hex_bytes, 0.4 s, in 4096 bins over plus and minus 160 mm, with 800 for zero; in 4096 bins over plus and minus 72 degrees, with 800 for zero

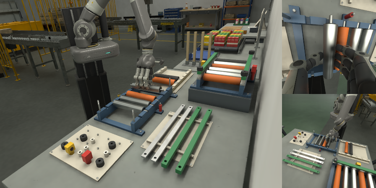R -5 442 983, -11 97 -23, -52 -25 -82, 33, tips 0 -29 175, 30 27 178, 0 27 178, -30 27 178. Base. Camera 538, -4 45 89, 100 8 0

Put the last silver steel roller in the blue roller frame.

7EE7CA882800800800E19800800800800800800800800800800800800800800800
